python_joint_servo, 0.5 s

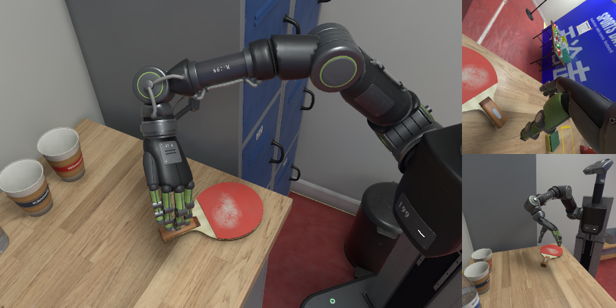R joints 141 9 -9 63 -141 82 51, 559 -155 147, 31 7 -95, -21 98 0, 83, tips 16 -2 114, 25 100 110, 7 102 114, -11 102 110, -29 97 91. Torso joints 730. Camera 585 296 758, -20 -64 -74, -95 31 -1
arm.servo_j([2.467, 0.164, -0.157, 1.091, -2.454, 1.430, 0.897])
arm.gripper.move(0.083)
arm.move_thumb(0.016, -0.002, 0.114)
arm.move_index(0.025, 0.100, 0.110)
arm.move_middle(0.007, 0.102, 0.114)
arm.move_ring(-0.011, 0.102, 0.110)
arm.move_little(-0.029, 0.097, 0.091)
torso.move(0.730)

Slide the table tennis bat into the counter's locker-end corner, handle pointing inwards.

arm.servo_j([2.456, 0.158, -0.154, 1.058, -2.448, 1.445, 0.916])
